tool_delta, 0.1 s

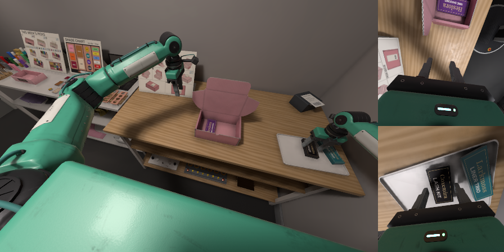R 644 604 339, 0 100 0, 95 0 -30, 66. L -51 406 547, 10 99 -3, -26 0 -96, 45. Base. Camera 638, 0 79 62, 100 0 0

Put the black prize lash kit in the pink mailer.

R500500512500500500500 L500500500 B500500500
